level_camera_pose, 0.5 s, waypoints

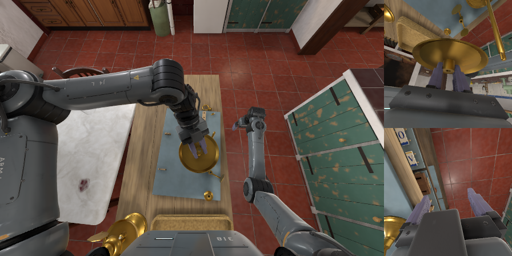R 330 797 307, 0 100 0, 100 0 0, 94. L 27 469 90, 28 77 -57, 90 0 44, 27. Base. Head 0 69. Camera 853, 0 93 36, 100 0 0
R583699327500600500600500500094 L507617272528577443590500544027 B500500500 E500500

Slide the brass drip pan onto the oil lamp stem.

L523613292532577445587500550000 E501500
